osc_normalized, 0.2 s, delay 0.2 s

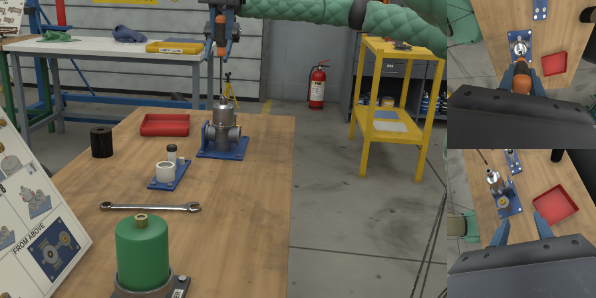R 836 -247 227, -1 66 -75, 100 1 0, 50. L 747 -17 329, 1 -6 -100, 98 -17 2, 29. Camera 399 1098 467, 27 -89 -36, -95 -30 2

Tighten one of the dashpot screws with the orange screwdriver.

[0.005, -0.002, -0.005, 0.000, 0.000, 0.000, 0.09, 0.006, 0.001, -0.162, 0.006, -0.004, 0.012, 1.00]
